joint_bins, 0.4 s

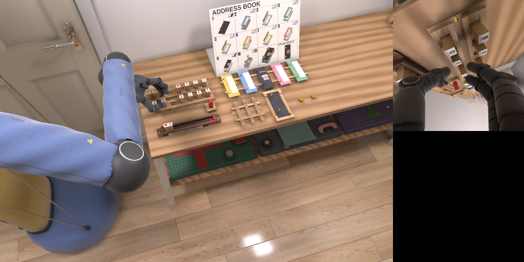R joints 63 19 -103 108 -60 -71 97, 674 77 78, 64 8 -76, 27 91 32, 32, tips 0 -28 177, 15 26 178, -15 26 178. Torso joints 908. Base. Camera 667 -683 1067, 10 50 -86, 98 -22 -2

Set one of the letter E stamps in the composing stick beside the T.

131 128 120 127 142 130 120 45 128 131 128 128 124 128 128 124 128 128 128 128 128
